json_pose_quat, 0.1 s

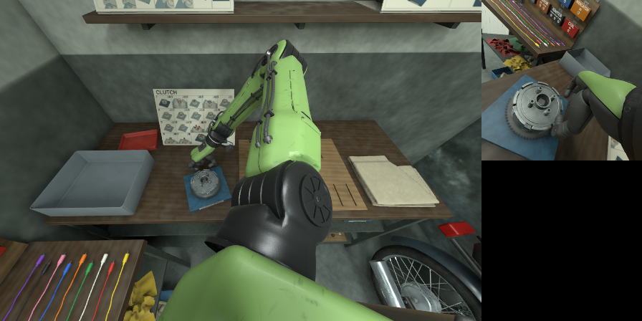R 399 -378 107, 2 6 -100, 71 70 6, 27, tips 16 18 106, 16 76 108, 6 44 74, -10 41 66. Base. Head -66 52. Camera 81 -69 694, 25 -56 -79, -91 -41 0
{"arm": {"position": [0.399, -0.378, 0.107], "rotation": [0.001, -0.387, -0.921, -0.032], "gripper": 0.027, "thumb": [0.016, 0.018, 0.106], "index": [0.016, 0.076, 0.108], "middle": [0.006, 0.044, 0.074], "ring": [-0.010, 0.041, 0.066]}, "base": [0.000, 0.000, 0.000], "head": [-1.153, 0.909]}

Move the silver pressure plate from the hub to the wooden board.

{"arm": {"position": [0.389, -0.353, 0.100], "rotation": [0.001, -0.396, -0.918, -0.014], "index": [0.016, 0.075, 0.108], "middle": [0.006, 0.044, 0.075]}}
